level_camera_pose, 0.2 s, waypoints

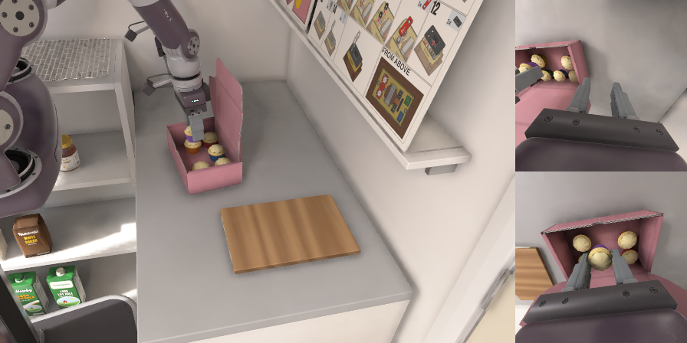R -132 573 865, 8 100 2, -41 2 91, 40. L -201 527 1051, 18 97 -16, -9 17 98, 39. Base. Camera 683, 2 63 78, 100 -4 0
R467643466508600502459502591040 L450632513518597484491517598039 B500500500

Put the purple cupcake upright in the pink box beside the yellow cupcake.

R466643469507600503458500591039
